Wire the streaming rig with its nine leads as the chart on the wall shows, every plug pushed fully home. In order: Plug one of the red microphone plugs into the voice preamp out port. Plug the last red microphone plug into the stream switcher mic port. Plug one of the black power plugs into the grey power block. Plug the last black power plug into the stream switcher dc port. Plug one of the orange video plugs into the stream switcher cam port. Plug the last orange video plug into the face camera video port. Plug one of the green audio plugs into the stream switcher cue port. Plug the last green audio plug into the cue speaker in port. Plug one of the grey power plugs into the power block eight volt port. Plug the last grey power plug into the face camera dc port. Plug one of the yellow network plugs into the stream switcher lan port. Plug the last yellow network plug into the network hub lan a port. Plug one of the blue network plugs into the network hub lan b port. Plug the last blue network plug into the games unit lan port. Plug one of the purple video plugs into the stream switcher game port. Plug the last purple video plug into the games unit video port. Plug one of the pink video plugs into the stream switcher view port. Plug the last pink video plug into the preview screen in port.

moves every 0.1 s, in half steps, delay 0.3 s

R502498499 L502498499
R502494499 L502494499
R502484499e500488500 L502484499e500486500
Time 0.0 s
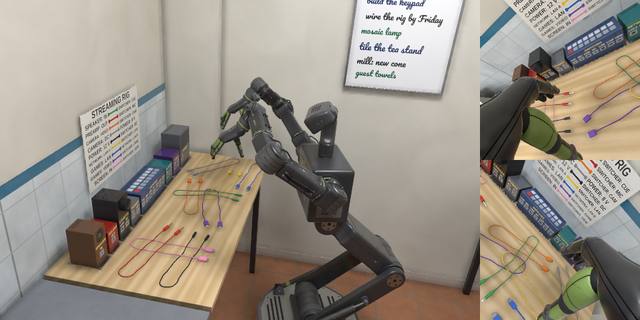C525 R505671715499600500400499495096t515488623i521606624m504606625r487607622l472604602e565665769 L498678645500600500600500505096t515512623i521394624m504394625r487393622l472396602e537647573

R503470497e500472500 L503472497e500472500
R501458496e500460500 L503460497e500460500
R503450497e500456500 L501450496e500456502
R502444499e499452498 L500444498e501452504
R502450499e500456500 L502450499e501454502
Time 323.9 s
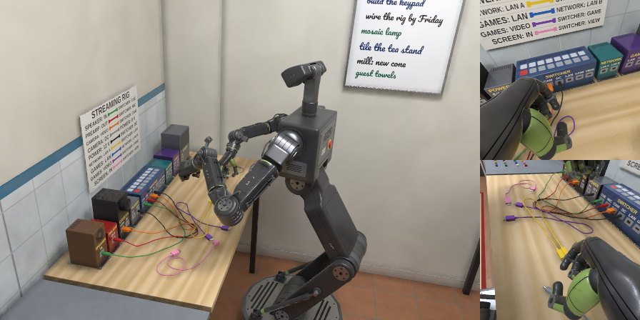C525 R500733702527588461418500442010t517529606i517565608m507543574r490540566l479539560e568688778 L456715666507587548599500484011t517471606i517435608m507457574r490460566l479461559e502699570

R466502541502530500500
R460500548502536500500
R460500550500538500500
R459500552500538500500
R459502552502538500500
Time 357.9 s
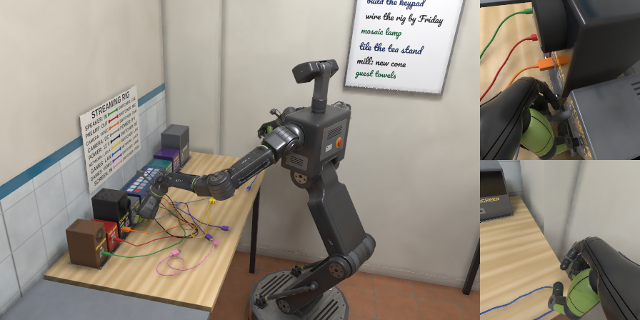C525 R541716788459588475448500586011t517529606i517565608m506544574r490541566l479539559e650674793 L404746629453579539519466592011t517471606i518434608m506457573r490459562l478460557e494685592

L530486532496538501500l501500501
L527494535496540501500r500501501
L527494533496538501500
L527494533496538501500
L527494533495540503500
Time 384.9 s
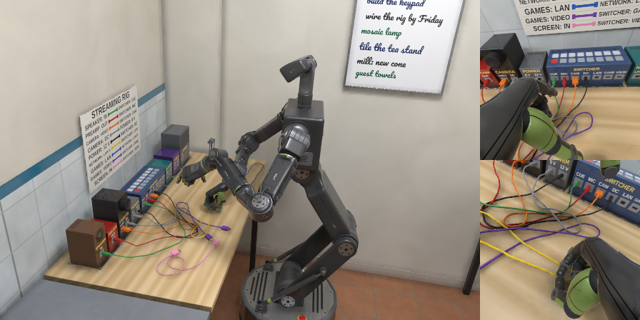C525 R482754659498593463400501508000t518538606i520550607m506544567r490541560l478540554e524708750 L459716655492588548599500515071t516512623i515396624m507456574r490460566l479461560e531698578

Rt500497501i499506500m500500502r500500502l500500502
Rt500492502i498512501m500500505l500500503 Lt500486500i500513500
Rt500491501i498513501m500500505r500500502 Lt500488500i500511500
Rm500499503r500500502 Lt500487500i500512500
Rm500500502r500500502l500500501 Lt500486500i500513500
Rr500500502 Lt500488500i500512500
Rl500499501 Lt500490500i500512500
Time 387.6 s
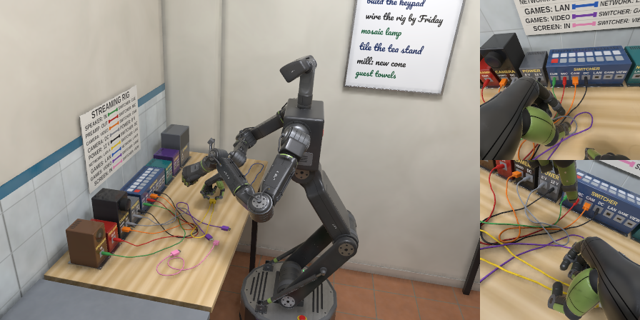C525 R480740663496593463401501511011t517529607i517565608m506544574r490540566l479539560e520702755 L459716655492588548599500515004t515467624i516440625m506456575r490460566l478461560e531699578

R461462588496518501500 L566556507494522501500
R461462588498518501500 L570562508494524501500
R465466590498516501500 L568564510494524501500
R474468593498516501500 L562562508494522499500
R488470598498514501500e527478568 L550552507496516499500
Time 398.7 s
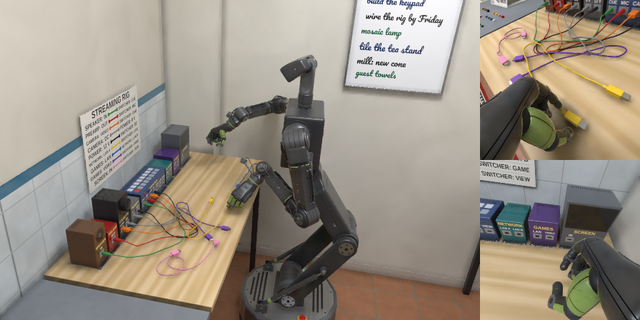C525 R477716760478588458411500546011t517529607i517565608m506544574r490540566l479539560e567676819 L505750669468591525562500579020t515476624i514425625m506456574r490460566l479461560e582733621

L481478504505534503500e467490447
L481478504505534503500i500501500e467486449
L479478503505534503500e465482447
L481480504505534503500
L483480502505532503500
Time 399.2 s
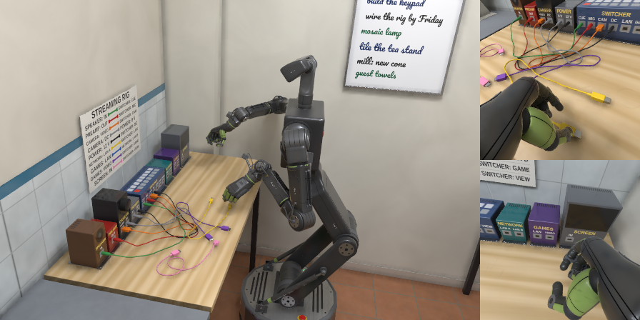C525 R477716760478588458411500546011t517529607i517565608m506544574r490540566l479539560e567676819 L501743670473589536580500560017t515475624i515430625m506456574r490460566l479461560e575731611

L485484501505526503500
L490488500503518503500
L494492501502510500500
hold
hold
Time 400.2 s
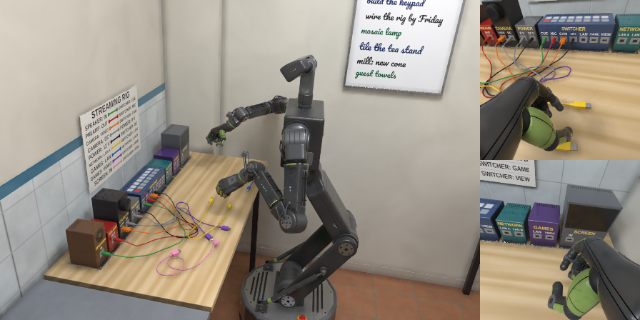C525 R477716760478588458411500546011t517529607i517565608m506544574r490540566l479539560e568676819 L495737672485587548595500530017t515475624i515431625m506456574r490460566l479461560e565725596

L466510506512524503500
L468510507512530503500
L472510506510532502500
L477508503508530502500
L481506502506528499500
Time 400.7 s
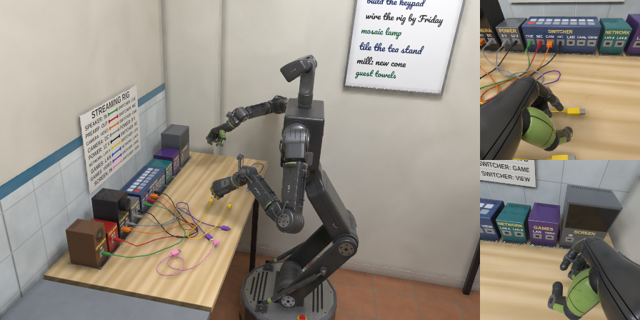C525 R477716760478588458411500546011t517529607i517565608m506544574r490540566l479539560e568676819 L489740674492583556599499515017t515475624i515431625m506456574r490460566l479461560e561721591

L487504503506522499500
L491502502504514501500
L496500499
hold
hold
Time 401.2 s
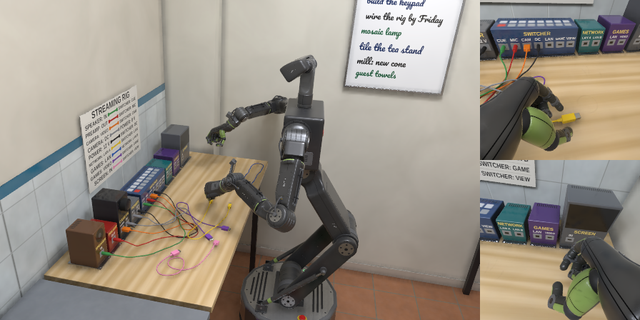C525 R477716760478588458411500546011t517529607i517565608m506544574r490540566l479539560e568676819 L484742675506579561600500491017t515475624i515431625m506456574r490460566l479461560e551713582

hold
L497510505500502500500t500497500i500502500
L489522510500504500500t501492499i501507499m500500498r500500498l500499499
L485530513t500497500i500502500m500501500r500500499l500499500
L483534512500502500500t500502500r501500500
L488534509500502500500m500500501r500500501
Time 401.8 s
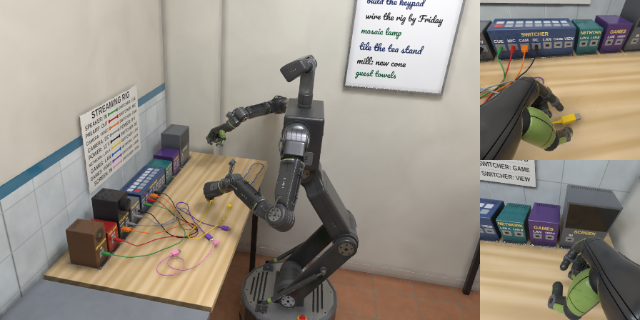C525 R477716760478588458411500546011t517529607i517565608m506544574r490540566l479539560e568676819 L483743676507579561599500489016t515474624i515431625m506456574r490460566l479461560e550712582

L493530504i499499500
L498524501e498502501
L502520500
hold
L502506499500500500500
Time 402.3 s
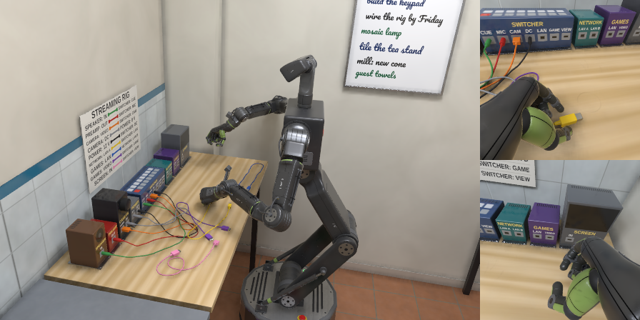C525 R477716760478588458411500546011t517529607i517565608m506544574r490540566l479539560e568676819 L479752679509579561599500486014t515474624i515433625m506457574r490460566l478460560e548716586

L502506499
Lt498499500
Lt498495500i500503500
L502504499
L502502499i500504500
Lt498495500i500504500
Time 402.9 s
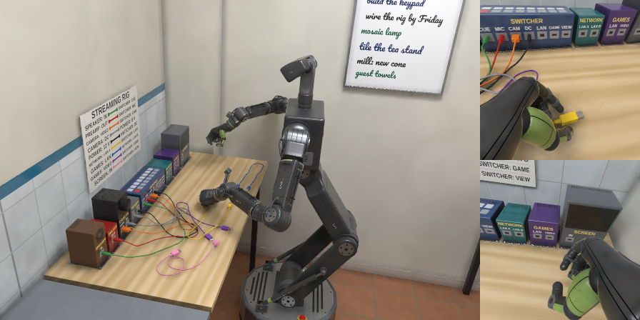C525 R477716760478588458411500546011t517529607i517565608m506544574r490540566l479539560e568676819 L479754679508578561599500486014t516474624i515434625m506456574r490460566l478460560e548715586

Lt498495500i500504500
Lt498495500i500504500
Lt498494499i500505500
Lt498493499i500505500
Lt499494498i501504498
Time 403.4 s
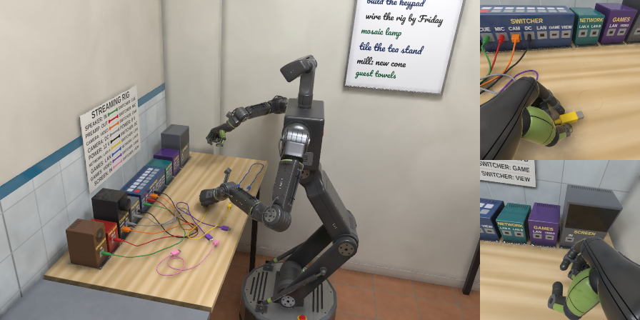C525 R477716760478588458411500546011t517529607i517565608m506544574r490540566l479539560e568676819 L479754679508579561599500486007t517469625i515438625m506456574r490460566l478460560e547715586

L502500499t500484494i502514494m500500498r500500498l501500498
L504486499t501474489i504524489m500500497r500500497
L502466499t502472488i505526488m500500497l501500497
L500452500t501480493i502520492m500500497r500500497
L500446500500498500500t503489497i498512496m500500497r500500497l501500498
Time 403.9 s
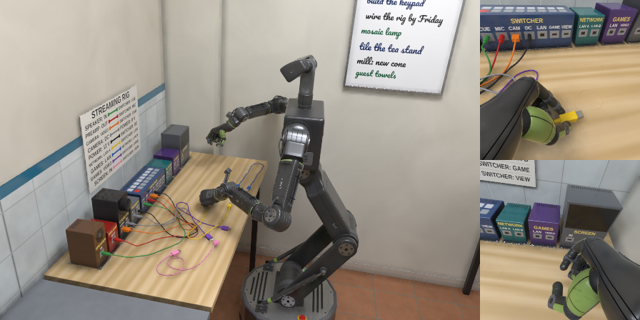C525 R477716760478588458411500546011t517529607i517565608m506544574r490540566l479539560e568676819 L479754679509579561599500486002t516465624i516441625m507456573r490460565l479460559e548715586

L493446503500490500500m500500497l500500498
L483450502500480500500m500500497r500500497l500500498
L474464504500470500500t502487496m500500497l500500498
L470478505498464500500
L468488507498460500500t502486495i502513495m500500497r500499498l500499498
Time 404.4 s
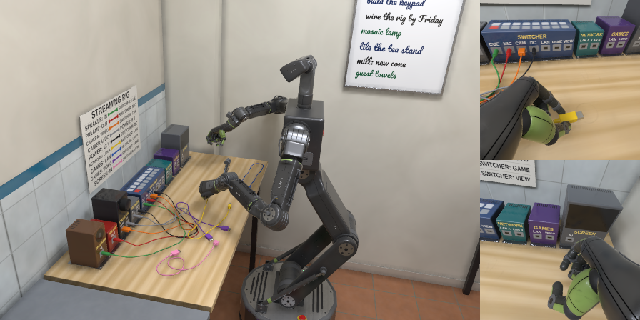C525 R477716760478588458411500546011t517529607i517565608m506544574r490540566l479539560e568676819 L477741679505579561600500492002t516466624i516441625m507456568r490460561l479460555e545714586

L467490509500460502500t502483494i503516494m500500497r500499498l500499498
R502498499 L467492509500460502500t502480493i503519493
L468492507498462500500t503478491i504521491m500499498r500499499l500499499
L468494507498462500500t503475490i505524490r500499499l500499499
L467494509498460500500t503477491i504522490
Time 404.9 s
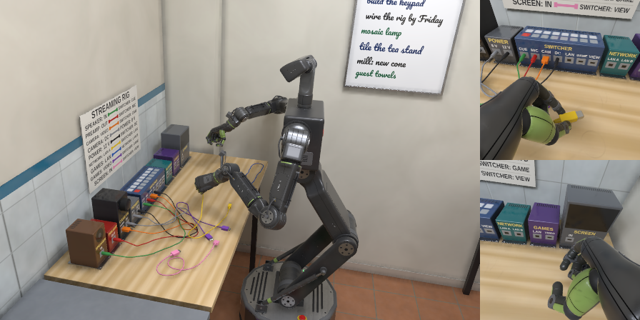C525 R477716760478588458411500546011t517529607i517565608m506544574r490540566l479539560e568676819 L468737681484579559597500525002t517465624i516441625m507456564r490459558l478459552e545724600

L467494509498460500500t503476490i505524489r499499499e479512573
L467496509500462500500t503473488i505526487e474506566
L467500509500462500500t503476490i505523490r500499499e463496553
L467502511498462500500t502485495i503515495r500499499e449486542
L465502508498460500500t501488496i502511496e445480541
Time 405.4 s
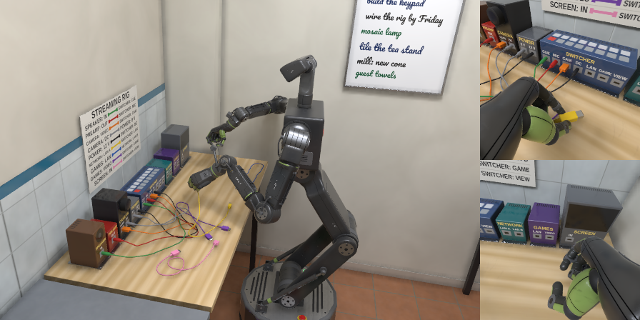C525 R477716760478588458411500546011t517529607i517565608m506544574r490540566l479539560e568676819 L458735683465580549581500558002t517465624i516441625m507455563r490458556l478458551e542730620

L465502508500460500500i502512496e459484554
L465502508500462498500t501488496
L465502508499462498500
L465502508498462500500
L462506512500462500500t501487496i503514495e459468560
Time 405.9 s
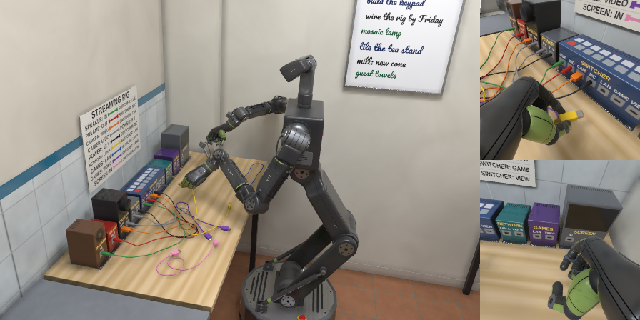C525 R477716760478588458411500546011t517529607i517565608m506544574r490540566l479539560e568676819 L447736685450580533555500583002t517465624i516440625m507455563r490457556l478458551e531727633

L458514513500468498500t501489496i502513495e447458541
L455522510500476498500t501487496i502514495e444454530
L461526507500486500500t501484495i502517494e455462516
L472522506t501480493i503519493e470474507
L485512501t502478492i504521491e483486502
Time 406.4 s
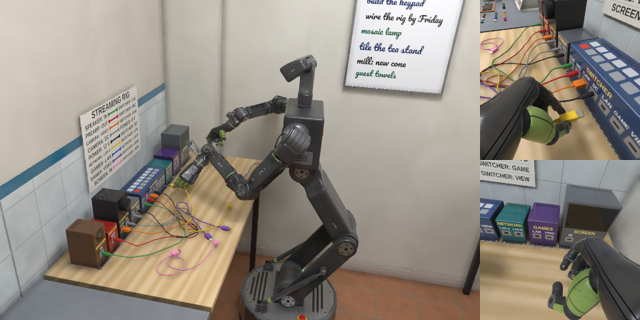C525 R477716760478588458411500546011t517529607i517565608m506544574r490540566l479539560e568676819 L436739688443581515526500597003t517465624i516441625m507455563r490457556l478458551e521720649

L497502497t502480493i504520492e494494501
Lt501483494i503517493e498498501
Lt501489496i500513495
L500500498
L494500501498498501500
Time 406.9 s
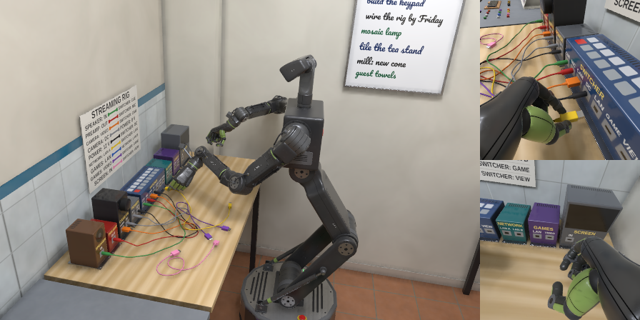C525 R477716760478588458411500546011t517529607i517565608m506544574r490540566l479539560e568676819 L431743689443581512522501598002t517465624i518441626m507455562r490457556l478458551e514714651

L485500503495498505500t501487496i502512496e483484510
L483498504492498506500e479478510
L484500500492498506500e483480510
L485500503e486482509
L487500501e486484507
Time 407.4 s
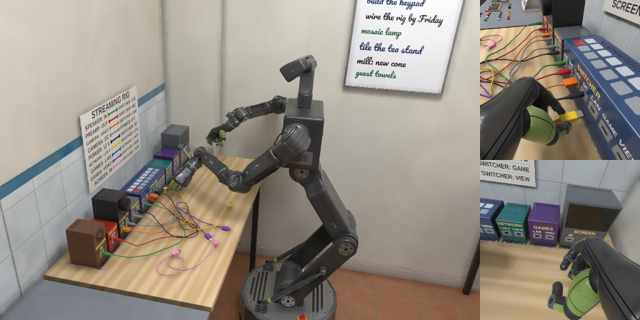C525 R477716760478588458411500546011t517529607i517565608m506544574r490540566l479539560e568676819 L428744689441580510521504598003t517466624i516441625m507455562r490457556l478458551e512713652

L487496501e486482507
L489496502e488482507
L494494501502498500500e488486506
L498496500e491490502
L500498498e492492498
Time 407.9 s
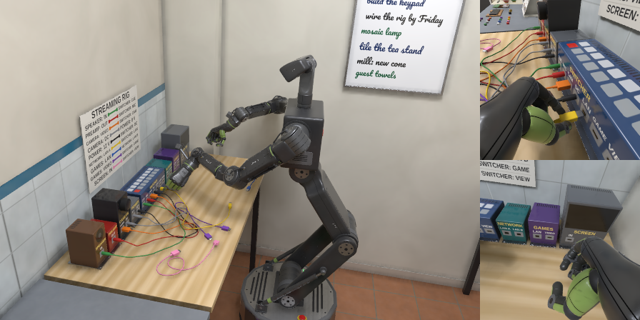C525 R477716760478588458411500546011t517529607i517565608m506544574r490540566l479539560e568676819 L424744690439579507520507598003t517466624i516441625m507455562r490457556l478458551e508708654

L499502496e492492498
L497502497502498499500e493488503
L496496499502496499500e492484508
L498494501t502487496i502514495
Lt503484495i503517494
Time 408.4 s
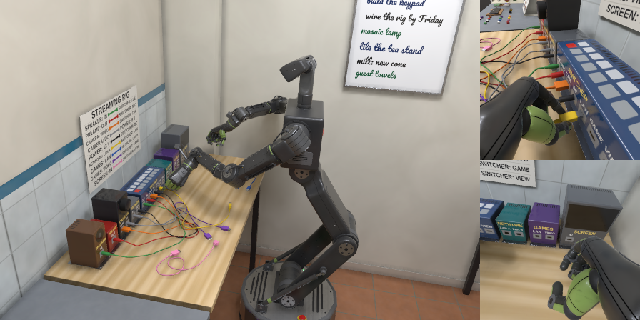C525 R477716760478588458411500546011t517529607i517565608m506544574r490540566l479539560e568676819 L423745690439579507519506598003t517465624i516441625m507455562r490457556l478458551e506706653

Lt503481493i503519492
L499498498t504478492i504522491
Lt504473489i505526488
L494496501500502500500t505471487i506528486
L491496502t504471487e491488504
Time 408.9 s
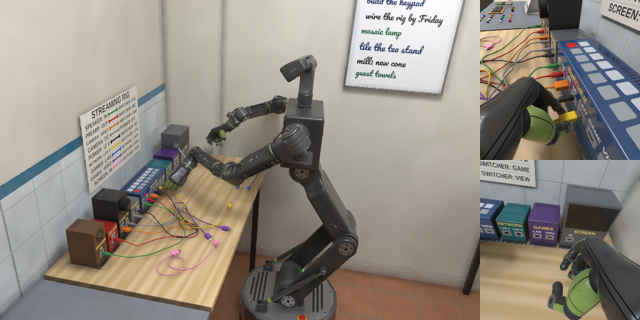C525 R477716760478588458411500546011t517529607i517565608m506544574r490540566l479539560e568676819 L423744690439579507517505598002t516465624i516441625m507455562r490457556l478458551e505704654

L491496504e488484506
L491496502502498500500i506529485e491484510
L489496504e492482515
L487498505504496501500e492480519
L486498507504496501500e491478521
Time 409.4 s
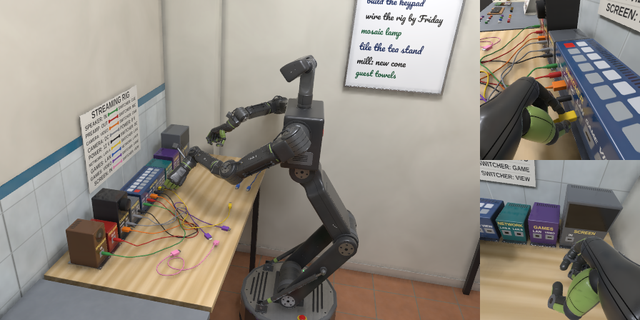C525 R477716760478588458411500546011t517529607i517565608m506544574r490540566l479539560e568676819 L422744691440579507518505598001t516464624i516441625m507455562r490457556l478458551e504702655

L484496509504498501500e491480521
L482496508504498501500t507473488i506529486e493478521
L484498507504496501500e495478523
L488496509t504472487e494482519
L487496511e494484515
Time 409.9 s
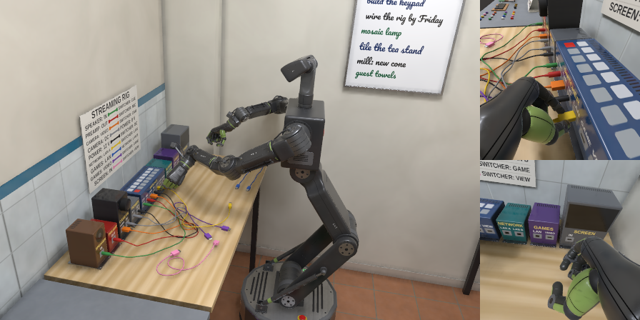C525 R477716760478588458411500546011t517529607i517565608m506544574r490540566l479539560e567676819 L420744691440580506513503599001t515463624i516440625m507455562r490457556l478458551e502698658

Le495488511
L490498508
L493498504500506502500
L496498501e494496488
L496498499500508502500e491494484
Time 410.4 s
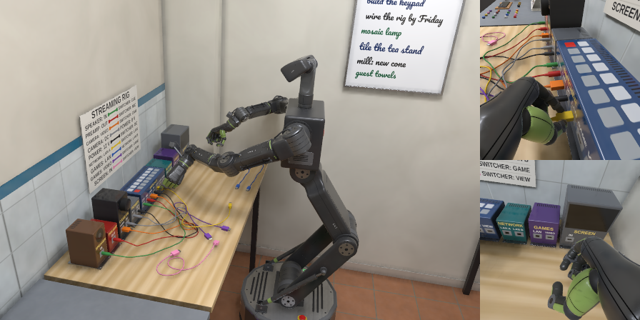C525 R477716760478588458411500546011t517529607i517565608m506544574r490540566l479539560e568676819 L419744692440579505511502599000t512461622i515438626m507455562r490457556l478458551e501695660

L497498497e493496484
L499500498500504502500e496498493
hold
L496498499500502500500
hold
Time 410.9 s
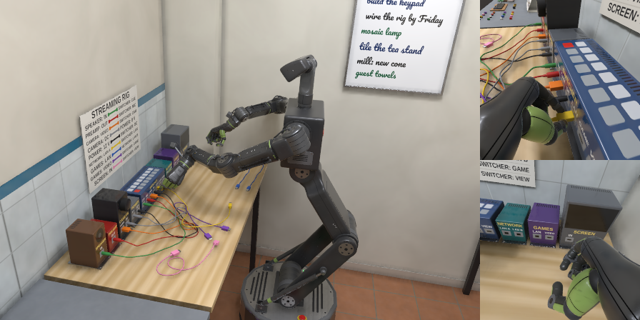C525 R477716760478588458411500546011t517529607i517565608m506544574r490540566l479539560e568676819 L419744691439579506515503599000t512461623i515438626m507455562r490457556l478458551e500695656

L496498499500502500500
hold
Rt500497504i499504506
Rt500487513i497516515
Rt502472517i497531516
Rt499467512i499534508
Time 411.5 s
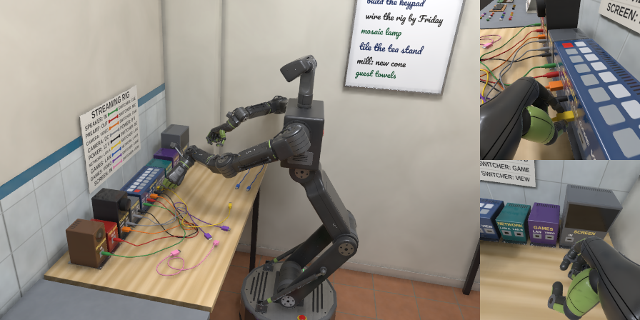C525 R477716760478588458411500546011t517529607i517565608m506544574r490540566l479539560e567676819 L419744691439579506515504599000t513461623i515438626m507455562r490457556l478458551e499695656

Rt499473503
Rt497486499i501509498 Lt505474488
Rt498494498
hold
hold
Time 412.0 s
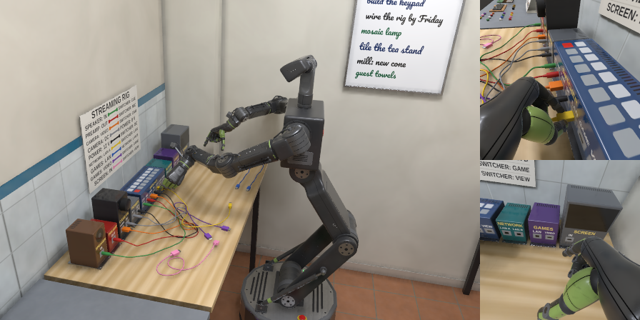C525 R477716760478588458411500546068t517492624i515605624m506544574r490540566l479539560e568676819 L419744691439579506515504599000t513461623i515438626m507455562r490457556l478458551e499695656

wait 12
Lt503480491i504524490
Lt501493498i501509498
Lt500501500i500499500
Lt501503500i500497500
Lt501504500i500496500
hold
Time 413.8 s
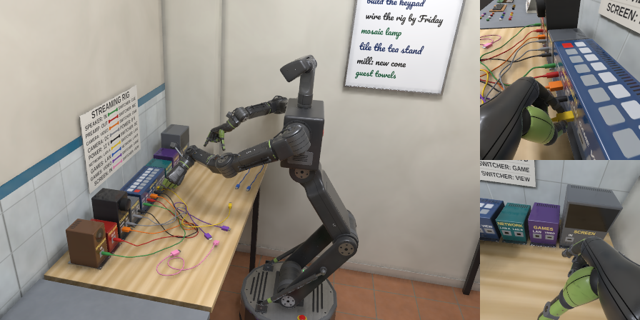C525 R477716760478588458411500546070t515488622i515602625m506544574r490540566l479539560e568676819 L419744691439579506515504599001t512462623i515437626m507455562r490457556l478458551e499695656

Lt500504500i500499500m500500501r500501501l500500501
Lt501504501i500501500m500501505r500502504l501502503
L505496497t502504501m500501506r500503505l501502505
L507480496i500502500r500501506l500501503
L512462493500502500500m500502504l500500502
